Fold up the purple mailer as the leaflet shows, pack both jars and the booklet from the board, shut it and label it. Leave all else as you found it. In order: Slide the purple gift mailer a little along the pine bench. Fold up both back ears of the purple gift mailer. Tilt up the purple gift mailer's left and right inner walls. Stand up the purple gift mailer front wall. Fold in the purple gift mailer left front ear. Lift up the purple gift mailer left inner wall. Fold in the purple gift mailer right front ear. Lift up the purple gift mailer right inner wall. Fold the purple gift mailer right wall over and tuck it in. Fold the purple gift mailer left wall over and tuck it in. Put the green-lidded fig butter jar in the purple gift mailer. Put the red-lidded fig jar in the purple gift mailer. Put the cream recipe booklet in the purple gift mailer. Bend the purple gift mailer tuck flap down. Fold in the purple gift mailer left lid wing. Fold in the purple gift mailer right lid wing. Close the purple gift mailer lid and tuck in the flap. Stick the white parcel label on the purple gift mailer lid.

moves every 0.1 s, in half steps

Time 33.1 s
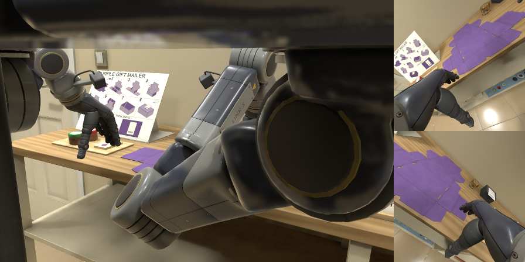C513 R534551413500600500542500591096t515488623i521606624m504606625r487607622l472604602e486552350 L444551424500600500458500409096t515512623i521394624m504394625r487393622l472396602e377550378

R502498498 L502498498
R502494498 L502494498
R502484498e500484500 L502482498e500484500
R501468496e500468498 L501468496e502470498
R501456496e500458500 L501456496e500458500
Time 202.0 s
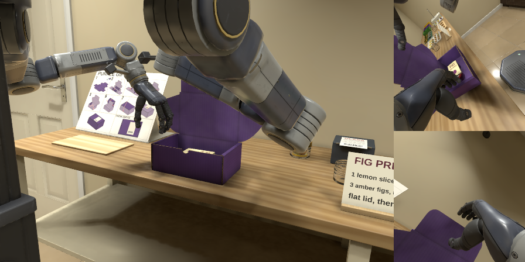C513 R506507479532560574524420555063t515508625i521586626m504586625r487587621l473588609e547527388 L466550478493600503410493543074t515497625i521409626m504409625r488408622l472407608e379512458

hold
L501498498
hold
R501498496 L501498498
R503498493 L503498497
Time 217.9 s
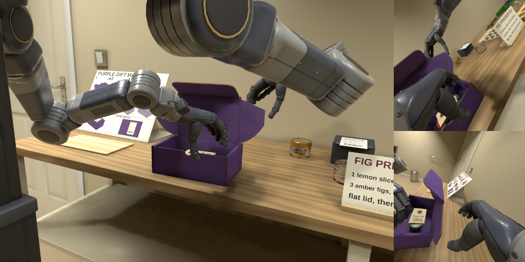C513 R549534473457590507439465571074t515502625i521591625m504591625r487592622l473593608e562508383 L511555437527595518420533449074t515498625i521409626m504408625r488408622l472407607e407541444

hold
hold
hold
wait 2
R496498499 L497498497
hold
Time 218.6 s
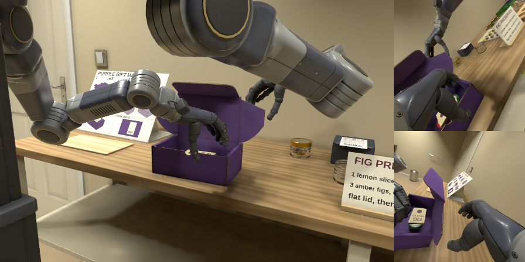C513 R549534473457590507439466571074t515502625i521591625m504591625r487592622l473593608e561509383 L511555437527595518420533449074t515498625i521409626m504408625r488408622l472407607e407541444

R496498499 L497498497
hold
hold
R491506498 L506508490500494500500
R484512500 L512518481500488500500
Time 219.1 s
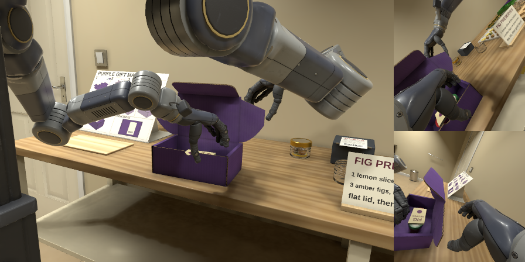C513 R548535474457590507439466571074t515502625i521591625m504591625r487592622l473593608e561509383 L512556436527595519422532447075t515498625i521409626m504408625r488408622l472407607e408542443

R484516500500500498500 L510522481500490500500
R484516500e500504498 L504520489
R481516498500498498500 L497520495500498500500
R483514498 L493520497
R487508499 L493524497
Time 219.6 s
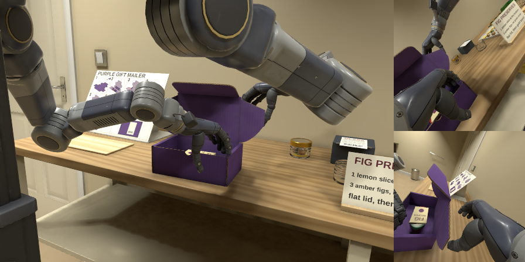C513 R544539474458591506438467571074t515502625i521591625m504591625r487592622l473593608e561511382 L512561433527594520424534444077t515498625i521405625m504408625r488408622l472407607e410545440

L494528499
L494534501i500506501e487502497
L494540501i500509502e487502497
L493546504i500513502e488504494
L493548504i500517503e493504496
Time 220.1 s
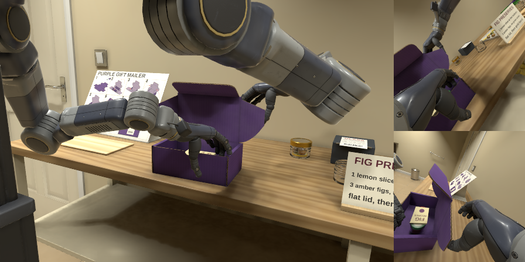C513 R543539473458591506438467571074t515502625i521591625m504591625r487592622l473593608e561511382 L511563432532592522426538445082t515498625i522394622m504408625r488408622l472407607e406546437

L495546505i500521504
Li499523504
Li499526504
Li499529504
L499540504492498516500i499531504
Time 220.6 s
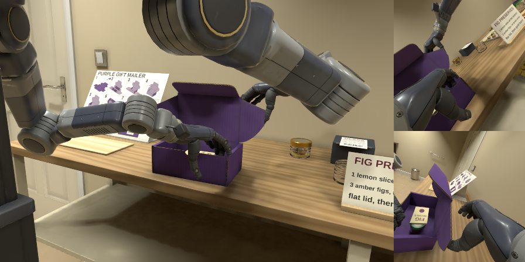C513 R543539474458591506438467571074t515502625i521591625m504591625r487592622l473593608e560511382 L511564433533592523426540446082t515498625i521394622m504408625r488408622l472407607e404547437

L497540505i499533504
R503502503 L497540505i500535504
R505502505 Li499538503
Li499540503
Li499540502
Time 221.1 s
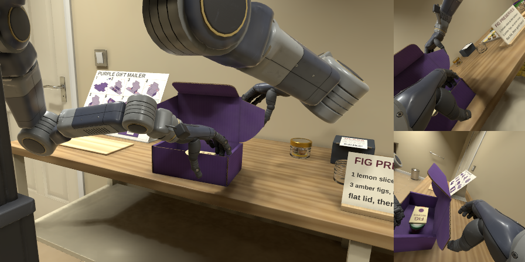C513 R544539474458591506438467571074t515502625i521591625m504591625r487592622l473593608e560511383 L512563433534591523427541446081t515498625i521397623m504408625r488408622l472407607e404547437

Li499541501
hold
R501502498 Li499541500
R494502485500504498500
R490502474500510498500 Li499541499
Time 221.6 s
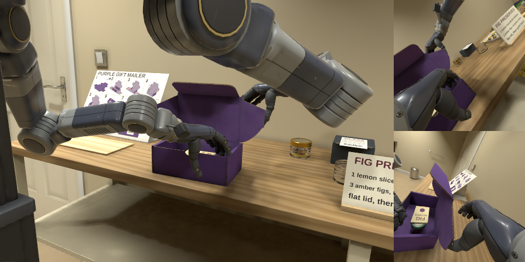C513 R543540472460591507439468572074t515502625i521591625m504591625r487592622l473593608e561512381 L512563433534591523427541446080t515498625i521398623m504408625r488408622l472407607e404547437

R489500470501518496500 Li499542499
R489500472504526491500
R488498474510528489500 Li500541499
R486494475514526489500t502499499
R482492475515524486500e501526434
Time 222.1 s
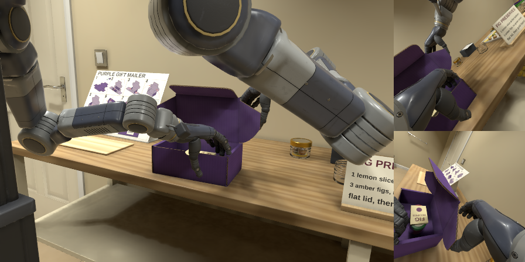C513 R540539465472593523455466582074t513503624i521591625m504591625r487592622l473593608e563523362 L512563433534591523427541446079t515498625i522399624m504408625r488408622l472407607e404547437

R481490480514522489500t503498500e499520445
R487492489509512494500t504498500e499510469
hold
hold
Rt504499500
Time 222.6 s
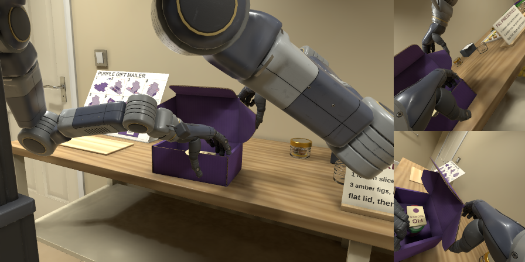C513 R538538463478593530459463584075t514501624i521591625m504591625r487592622l473593608e563525355 L512563433534591523427541446079t515498625i522399624m504408625r488408622l472407607e404547437

R496500499
R482494494501504498500
R471490490501508496500t503500501
R466486496496518493500 Li498541499
R466486504492528492500t504502501
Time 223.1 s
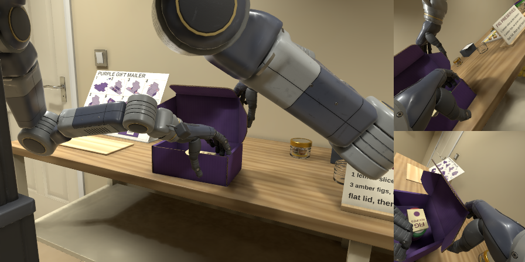C513 R533536462485594530466466588077t515499624i521592625m504591625r487592622l473593608e564525353 L512563433534591523427541446079t515498625i521399623m504408625r488408622l472407607e404547437

R460482512490524492500
R461482517488514494500t502502500i500499500m500499500r500497500l500497501
R477486518491502496500t500506500i500496500m500498500r500493500l500494502
R503492512495492497500t500511501i500494501m500497500
R531500499498484499500t500510501e509486494
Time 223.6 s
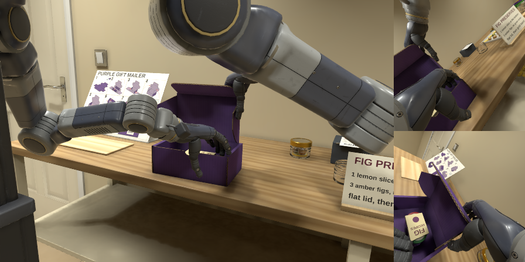C513 R527533465491597524470474592071t515503625i520588625m504590625r487586622l473588609e566518361 L512563433534591523427541446079t515498625i521399623m504408625r488408622l472407607e404547437

R543506492498484500500t501506500i500497500m500497500r500497500l500497500
R531504493t501501500m500498500
R510502500500498500500t500498500i500503500m500503501r500507500l499505499 Li500541499
R500502502t500493499i501506499m500505500l500506499
Rt500492499i501505500
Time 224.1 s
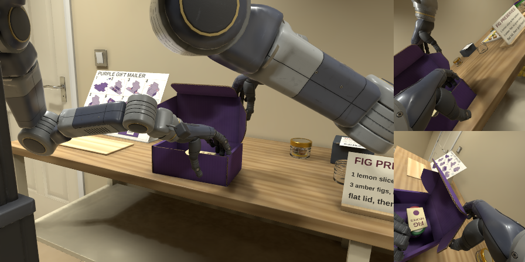C513 R533533463489597523463474589069t514506625i521589626m504590626r487590622l472591609e567517359 L512563433534591523427541446079t515498625i522399623m504408625r488408622l472407607e404547437

Rt501493499i500503500l500503499
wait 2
R500502500
hold
Rt501500500
Rt501501501
hold
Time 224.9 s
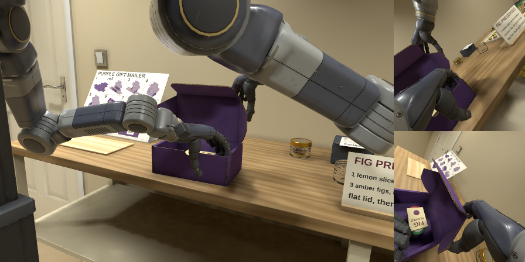C513 R533534463489597523463475589077t515500624i521592626m504592625r487592622l472594608e567517359 L512563433534591523427541446079t515498625i522399624m504408625r488408622l472407607e404547437

Rt502501501 L494518499
Rt502502500 L494476499
L473446500i498538498e523480528
Rt500501500 L437440502e485482522
R495496495t499500500 L415438507i499489502e454486513
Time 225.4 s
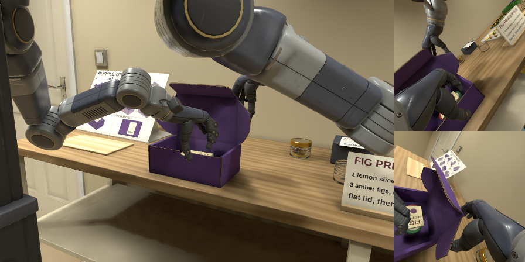C513 R534534464489597523463475590075t516502625i521592626m504592625r487592622l472594608e567517359 L503552434527594520424534444060t515498625i521439623m504408625r488408622l472407607e405544441

L410442509i500476503e443486509
L415452516497508507500i500475502e434476516
L423462524495520514500i501484500e425460524
L427470531494528520500
L428476533494530520500
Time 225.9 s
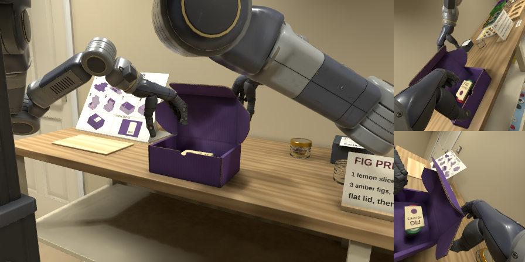C513 R534534464489597523463475590075t515502625i521592626m504592625r487592622l472594608e567517358 L481541441519597513413523456074t515498625i521409626m504408625r488408622l472407607e386536445

L429480531494532518500
L431482531494532518500
L431480531492530520500
L431480531492532520500
L434480532492532518500
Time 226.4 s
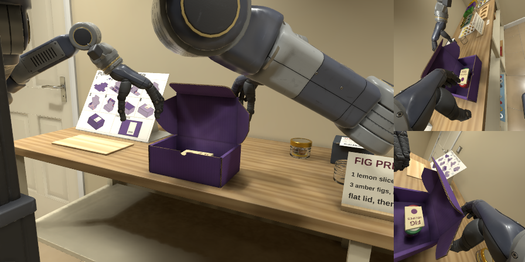C513 R534534464489597523463475590075t515502625i521592626m504592625r487592622l472594608e567518358 L462535450504600504402505483075t515498625i521409626m504408625r488408622l472407607e366521445

L435480532492532518500e467452501
L451478538493528516500
L472474548497522513500
L501466557498514509500
L529460569
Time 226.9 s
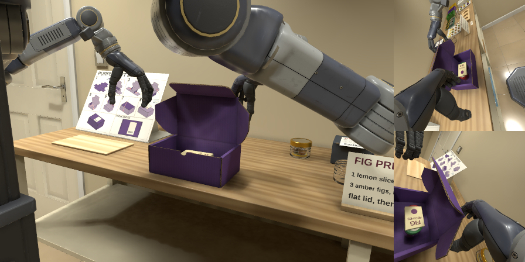C513 R533534464489597523463475590075t515502625i521592626m504592625r487592622l472594608e567517358 L454527464493600500400493503075t515498625i521409626m504408625r488408622l472407607e363510450

L544458576e552454554
L549458577e557452550
L549470579e557460542
L551490578
L547512571501498498500
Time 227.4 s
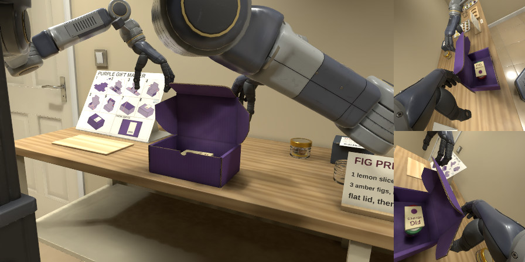C513 R534534464489597523463475590075t515502625i521592626m504592625r487592622l472594608e567517358 L468520486493600500400493503075t515498625i521409626m504408625r488408622l472407607e379499463

L545530561501496496500
L538536538500488492500
L527532510498478484500
L521530491499472478500e479546480
L519528485498470476500e474548475
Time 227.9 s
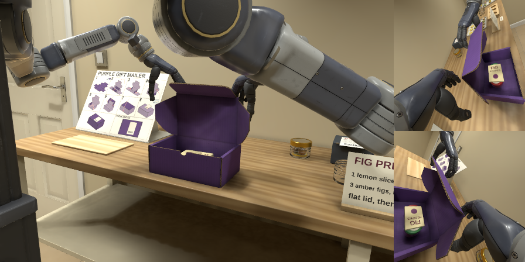C513 R534534464489597523463475590075t515502625i521592626m504592625r487592622l472594608e567518358 L478529492507600498401506485075t515498625i521409626m504408625r488408622l472407607e383506462

L519528483498470476500
L519528485496472476500
L516520488498480482500
hold
hold
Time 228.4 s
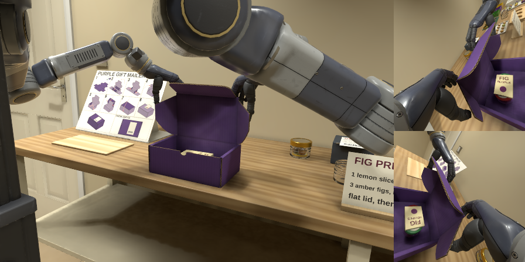C513 R534534464489597523463475590075t515502625i521592626m504592625r487592622l472594608e567518358 L482534489522598499407520468075t515498625i521409626m504408625r488408622l472407607e379517456

hold
R487498489 L504496481507508496500
R476498483498504500500 L512492464515512494500
R466496487500514500500 L518492461511498495500
R463494498502520500500 L523492468505484497500
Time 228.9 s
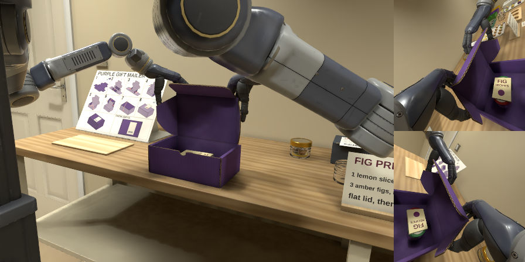C513 R528534462491597523470475592076t514501624i521592626m504592625r487592622l472594608e567518357 L485533484525597506408525470075t514499625i521409626m504408625r488408622l472407607e379519455

R461492509e499492521 L531494474
R464492515500500502500e500488527 L532494480500500500500
R479494509t502503500 L518496490t502499500
R490496502t503504500 Lt503498500
R490498500500500498500t504505500 L504498493t504497500
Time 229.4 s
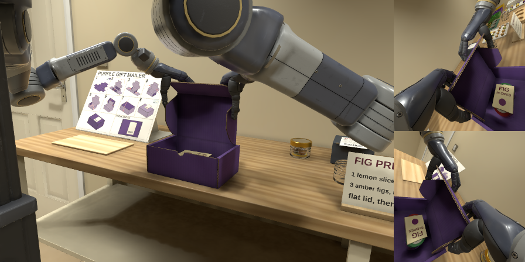C513 R524533464489596524472474592078t513499624i521592626m504592625r487592622l472594608e567517361 L490532481525597506409526469077t513500624i521409626m504408625r488408622l472407607e382519456

Rt504506501 Lt504496501
Rt504505501 Lt505496501
Rt504505501 Lt505496501i500499500
R487500489502502500500 L498502484503506497500t505495501
R481504474509502502500t505506501 L489508472504514489500e478524474
R477508464515498503500t505506501 L483512463504518483500e468538460
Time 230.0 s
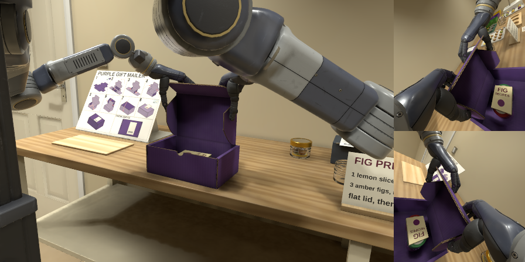C513 R522533462488595528472470591075t514502624i521592626m504592625r487592622l472594608e566520357 L489533479531595506409531474075t515498624i520407625m504408625r488408622l472407607e379522453

R479510462517494504500 L481516461506518480500i500501500e470548450
R481514463518488506500 L480518466503518479500e475550444
R484518465520482508500 L481520470501520479500
R484522469519480510500 L481524474502522481500i501502500
R487526470517478510500t502501500 L482526475500524482500
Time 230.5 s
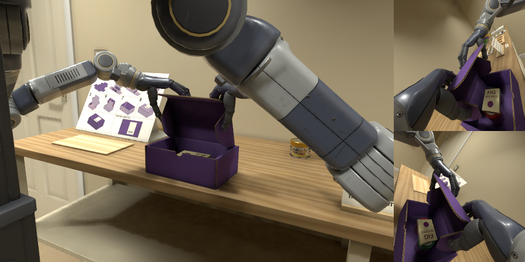C513 R517537453477588542463452580073t516504625i521592626m504592625r487592622l472594608e558533341 L485537470549587501413549492074t517497625i520407625m504408625r488408622l472407607e373535438

R487528472515474511500 L484528477498526484500t501499500
R488530476512472509500t501500500 L487530478499528486500
R489532480510470508500 L488530482499528488500t500499500i501503500
R490532482508466508500 L490532484498530490500t500499500
R492524485507474504500t500500501e492508510 L493522487499524494500
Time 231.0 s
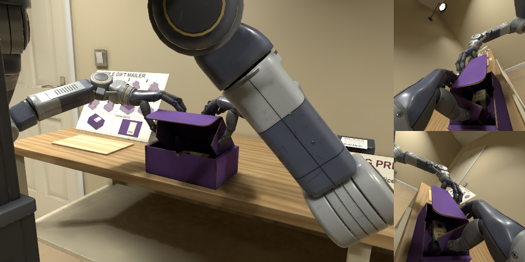C513 R514544447459580543451441564074t517503625i521592625m504592625r487592622l472594608e549541337 L482544465559580487421560511075t517498624i521408625m504408625r488408622l472407607e376542431

Rt499500500 Lt499499500
R497500497500498500500i501499500 L497500497500502500500t499498500
L499500496i500502501
L500500498
R500498498 Lt499497500
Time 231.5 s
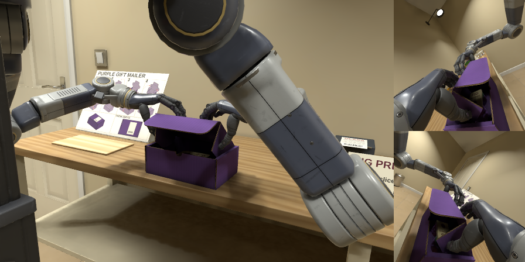C513 R513546446454579542447439558076t516501624i521592625m504592625r487592622l472594608e550541337 L481546464559579482423562516076t516499624i521408625m504408625r488408622l472407607e377542431

R512484491 L492500508504502507500e490482521
R528466481t499503500 L484502518507504519500i500502500
R538454477 L479504523508504525500t499498500
R535452475t499500500i500501500r500501500l500501500 L477504524508504525500t499500500
R513452476500508498500t500498500e515480478 L483502514506504515500t500501500i500506501
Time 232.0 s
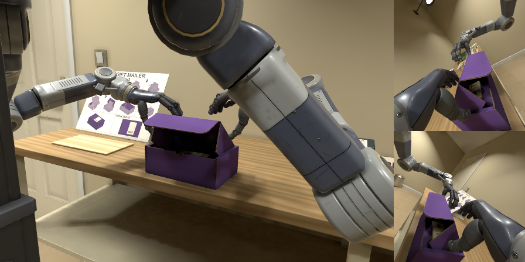C513 R519539442454579542447438558074t515503624i521591625m504592625r487592622l472594608e553538335 L478547468547587484416550521075t515497624i521405625m504408625r488408622l472407607e374534440

R485450479497520497500t500497500i500502500m500502500r500502500l500501499 L493500504503502505500
R464450478495528495500l500502499 L496500499t500501500i500508501
R449448477494530493500t500498500i500502500m500502500r500502500l499503499
R444448478494532493500t500498500 Li500508501
R444450480494532493500t500498500i500502500m500502500r500502500l499504498
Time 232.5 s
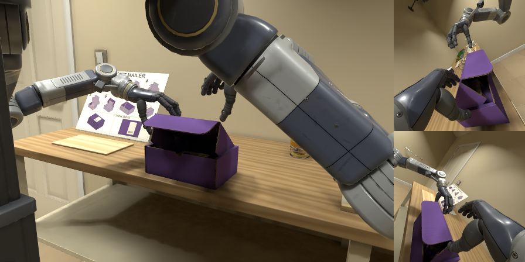C513 R511524436470583547460444573080t515499624i521594626m504594625r487595622l472595607e557530327 L476547470543589485414546523075t515498624i521407625m504408625r488408622l472407607e374533441

R447458484497530495500 Li500508500
R452472489497528497500
R467500500500518498500
R480530511500508500500
R483548514 Li501506501
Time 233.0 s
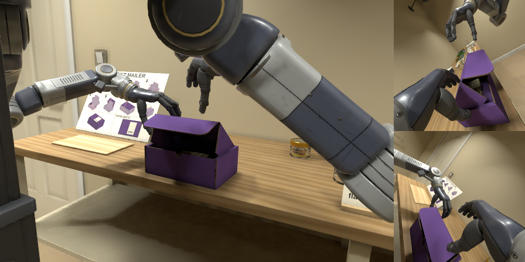C513 R501522435483585550473447580083t515498624i521595626m504596625r487596622l473594607e558532335 L476547470543589485414546522074t515498624i520409625m504408625r488408622l472407607e374533441

R485552516 Li501505501
R490536511
hold
hold
hold
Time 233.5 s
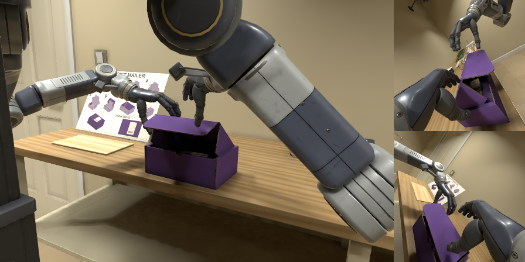C513 R499529438483585550473447580083t515498624i521595626m504596625r487596622l473594607e554537334 L476547470543589485414545522074t515498624i521409626m504408625r488408622l472407607e374533441

Li501504500
hold
R499498496
R497496497
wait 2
R500500498 Li500503500
hold
R500512502
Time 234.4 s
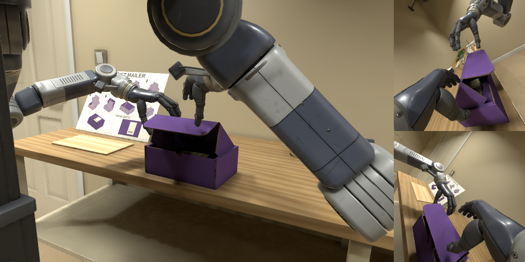C513 R499529438483585550473447580083t515498624i521595626m504596625r487596622l473594607e554537334 L476547470543589485414546522074t515498624i521409625m504408625r488408622l472407607e374533441

R501528506 Li501503501
R502536510500498500500
R505536511e499498488
R509534514e501496494
R510532518
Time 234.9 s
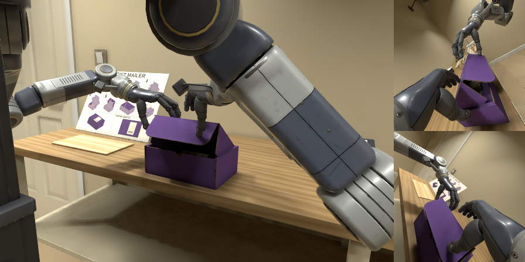C513 R501538441482585550472447580083t515498624i521595626m504596625r487596622l473594607e552537331 L476547470543589485414546522074t515498624i522409626m504408625r488408622l472407607e374533441

R514528523 Li500502500
R515522527
R508520517t499500500 L493508496
R500520502t499500500 L487518489i499500500
R496520493 L486522485i499500500
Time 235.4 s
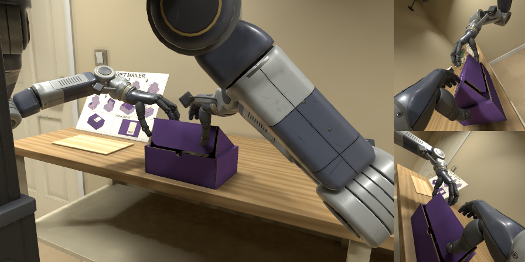C513 R503544445482585549472448581084t516496624i521595626m504596625r487596622l473594607e553537332 L475549469543589485414546522074t515498624i521408626m504408625r488408622l472407607e373535439

R495518487t498501500 L488524482500500502500
R497498480t497502500 L490526484500500502500
R502472473 L493526487
R511458469498506499500t500501500 L495524489i502505500e496506491
R521456466491516498500 L496524491
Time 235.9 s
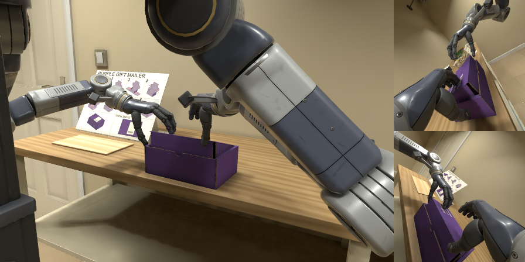C513 R504542440484585550474448581083t514498624i521595626m504596625r487596622l473594607e552537327 L473556466543589485414545522075t515498624i520407625m504408625r488408622l472407607e372538434

R532456468487524497500 L496522493i502505500
R538454470485528497500 L496524493i501505501
R541456472483530498500 L497526495
R541458472483530496500e534476541 L497524497
R526470481489520496500e530476532 L497516497m501501500
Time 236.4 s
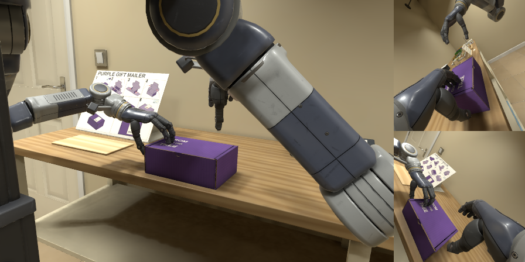C513 R515530432498592539495461592083t515498624i521595626m504596625r487596622l473594607e555535332 L472562465543589485414545522074t515498624i522411626m503407625r488408622l472407607e372541430

R508488492e514488515 Li500501500
Li500501500
R500500498500500500500 Li500501500m501504501
R502500500t500503500i500498500m500497500r500498500l499501500 L501502498
R535504510500506500500t501505501m500499500 L498480499i499501500m501505501
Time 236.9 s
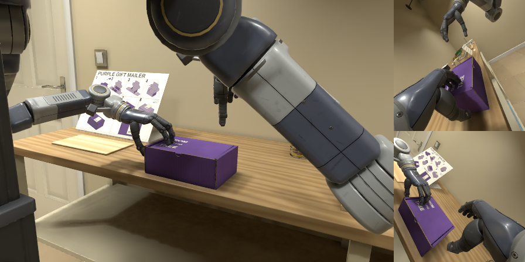C513 R516528431499593538498462593081t515499624i521595626m504595625r487596622l473594608e556534334 L472562465544589486414546522075t515498624i522410625m504406625r488408622l472407607e372541430

R577508523502512500500t500502500m500498500l500499501 L494452501m501505501
R597510529504514499500t500502500r500496500 L495436505501500504500i499499500m500501500e487468534
R601510530504514499500t500506500i500498500m500498500r500495500l500497501 L496438507502502508500e489460542
R599510530504516499500t500505500i500495500m500495500r500495500l500498501 L497452515504506516500m500498499e497448556
R599510530504516499500t500504500m500495500r500495500l500497500 L501466520508508527500m500499500
